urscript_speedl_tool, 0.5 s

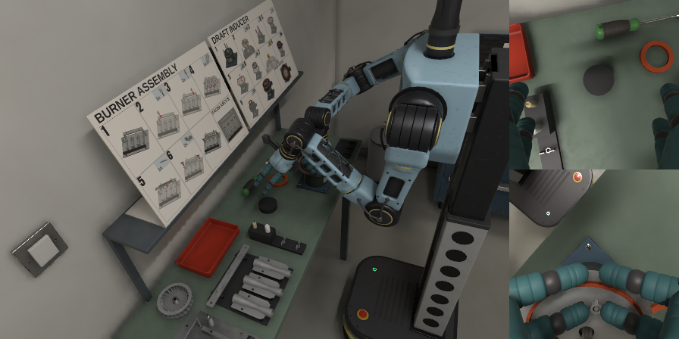R 132 790 942, 2 100 -7, -95 0 -30, 7, tips 19 -12 109, 19 11 109, -19 13 109, -19 -12 109. L -29 691 835, -38 87 33, 65 0 76, 112, tips 19 66 131, 19 -66 131, -19 -66 131, -19 66 132. Base. Camera 876, -8 62 78, 99 13 0

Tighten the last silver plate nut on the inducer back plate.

speedl(in_tool([-0.006, -0.022, -0.002, 0.09, 0.00, -1.07]), a=5) # right
rq_move(239) # right
set_thumb([0.000, 0.000, 0.000]) # right
set_index([0.000, 0.000, 0.000]) # right
set_middle([0.000, 0.000, 0.000]) # right
set_ring([0.000, 0.000, 0.000]) # right
speedl(in_tool([0.000, 0.000, 0.000, 0.00, 0.00, 0.00]), a=5) # left
rq_move(0) # left
set_thumb([0.000, 0.000, 0.000]) # left
set_index([0.000, 0.000, 0.000]) # left
set_middle([0.000, 0.000, 0.000]) # left
set_ring([0.000, 0.000, 0.000]) # left
set_base([0.000, 0.000, 0.000])
